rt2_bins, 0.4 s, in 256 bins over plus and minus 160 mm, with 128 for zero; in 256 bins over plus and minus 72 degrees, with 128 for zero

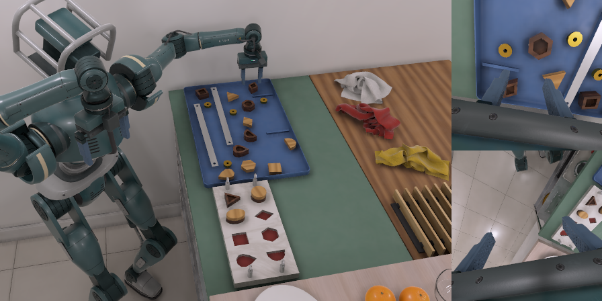R 325 -136 443, 0 0 -100, 0 100 0, 110. L 171 707 108, 2 -1 -100, -69 -73 0, 55. Base. Camera 1082 -656 1239, -44 58 -68, 79 61 0

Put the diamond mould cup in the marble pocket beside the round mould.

0 128 128 128 128 128 128 0 103 176 95 128 128 142 128 128 128 128
